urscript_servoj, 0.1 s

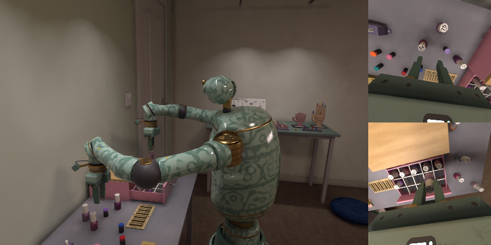R joints 104 28 -81 100 137 -124 -66, 498 -104 211, 1 0 -100, 1 -100 0, 20. L joints 95 44 -81 81 121 -113 -106, 586 295 130, 1 0 -100, 1 -100 0, 37. Torso joints 252. Base. Camera 97 1113 661, 17 -96 -23, -98 -18 1
servoj([1.8224, 0.4944, -1.4163, 1.7367, 2.3901, -2.1601, -1.1498]) # right
rq_move(210) # right
servoj([1.6532, 0.7761, -1.4200, 1.4132, 2.1144, -1.9724, -1.8541]) # left
rq_move(170) # left
set_torso([0.252])
set_base([0.000, 0.000, 0.0000])

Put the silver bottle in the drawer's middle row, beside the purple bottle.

servoj([1.8293, 0.3801, -1.4396, 1.7346, 2.3678, -2.1123, -1.0669]) # right
rq_move(255) # right
servoj([1.6289, 0.7584, -1.4013, 1.2908, 2.0943, -1.9741, -1.9585]) # left
set_base([0.000, 0.000, 0.0001])
